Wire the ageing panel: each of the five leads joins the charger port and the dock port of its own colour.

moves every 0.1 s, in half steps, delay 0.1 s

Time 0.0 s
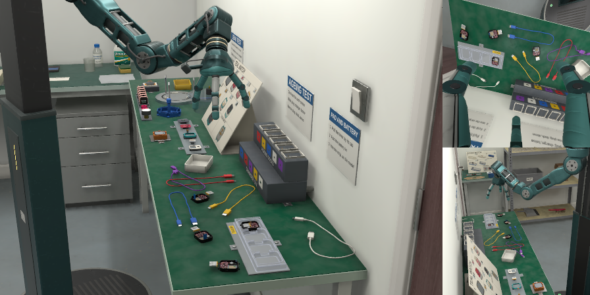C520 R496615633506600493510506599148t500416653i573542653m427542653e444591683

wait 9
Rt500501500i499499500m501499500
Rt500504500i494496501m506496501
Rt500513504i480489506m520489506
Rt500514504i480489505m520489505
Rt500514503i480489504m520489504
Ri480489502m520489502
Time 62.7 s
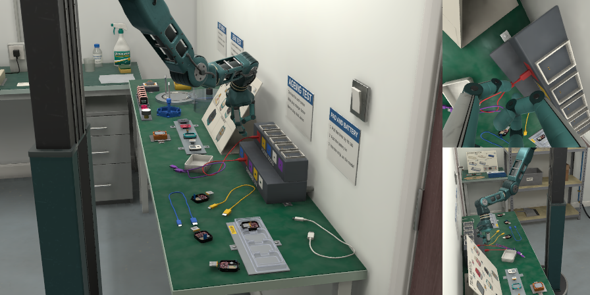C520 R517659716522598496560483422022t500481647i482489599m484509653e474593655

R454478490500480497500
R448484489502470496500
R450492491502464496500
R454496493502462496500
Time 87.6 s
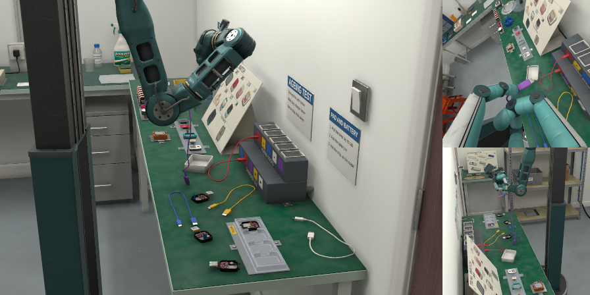C520 R485599674478569569561565455008t500494645i482489599m492505649e456610617

R563578475492526488500
R560580474492520488500
R556580473491516487500
R551582474491512487500
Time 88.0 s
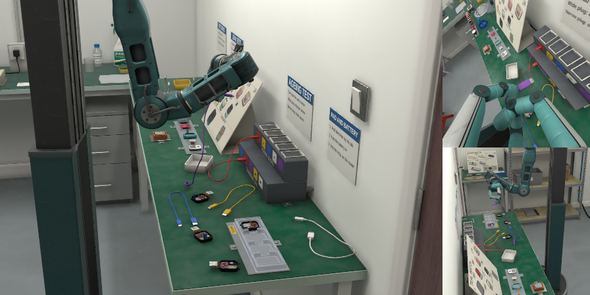C520 R500616668496573569557558442008t500494645i482489599m492505649e451611615

R550586472490510488500
R547588472488506486500
R545588469488502486500
R542588469490498488500
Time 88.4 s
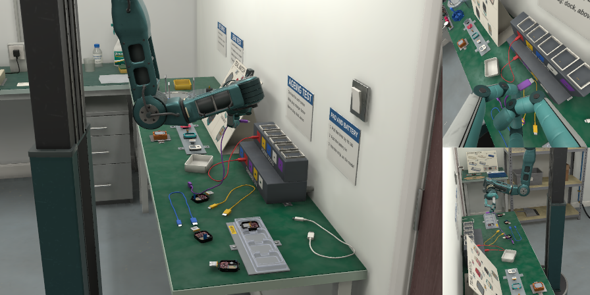C520 R511635662508577563557549434008t500494645i482489599m492505649e451611614

R542586469488494489500
R538580470488494489500
R536572474489494491500
R531558481492494494500
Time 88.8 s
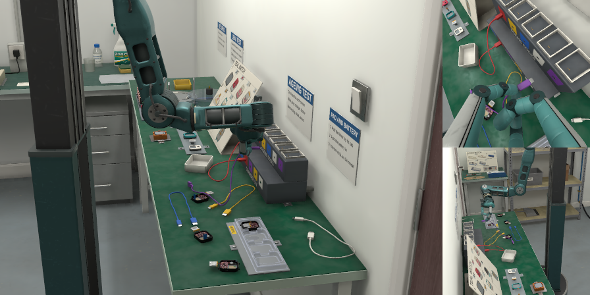C520 R520654655512581558563539433008t500494645i482489599m492505649e458609613

R528542486496496495500
R522530492497498497500
R519520497496498498500
R518510503
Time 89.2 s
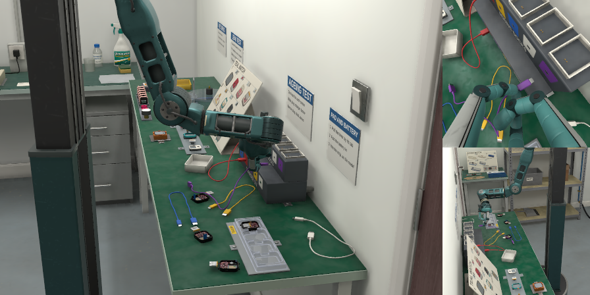C520 R526664652513582556567534434008t500494645i482489599m492505649e466607612

R517504504
R510500502
hold
hold
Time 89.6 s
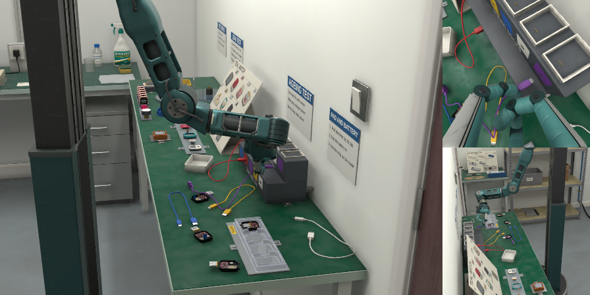C520 R529666652513583554567533434008t500494645i482489599m492505649e470606613

R500500500
hold
hold
hold
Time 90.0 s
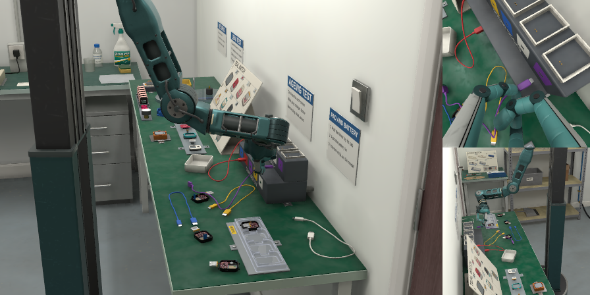C520 R529666652513583554567533434008t500494645i482489599m492505649e470606613

hold
hold
hold
hold
